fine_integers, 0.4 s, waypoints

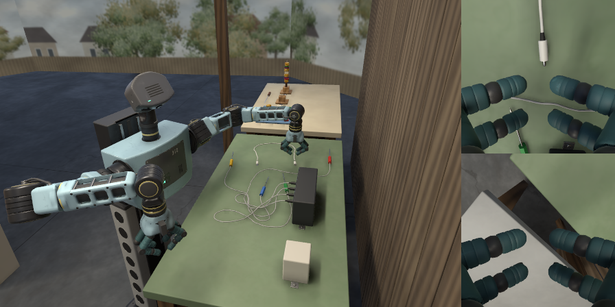R 371 -298 205, 0 -1 -100, 41 91 -1, 18, tips 19 -17 109, 19 17 109, -19 17 109, -19 -17 109. L 348 608 72, -3 4 -100, 92 39 -1, 18, tips 19 17 109, 19 -17 109, -19 -17 109, -19 17 109. Base. Camera 935 -743 853, -52 72 -47, 83 56 -5
37097,-29776,20495,-6616,-30709,83,1780,1857,-1705,10938,1857,1696,10933,-1857,1732,10892,-1857,-1743,10895,34841,60764,7212,-17064,-25806,-337,1785,1857,1699,10910,1857,-1706,10907,-1857,-1706,10906,-1857,1704,10909,0,0,0

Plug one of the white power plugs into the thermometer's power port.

37095,-29801,20490,-6617,-30703,86,1790,1857,-1688,10943,1857,1693,10938,-1857,1734,10911,-1857,-1782,10912,34359,64544,5537,-15884,-26398,-583,1820,1856,1715,10919,1857,-1734,10964,-1857,-1734,10964,-1857,1715,10960,-12,-14,-2
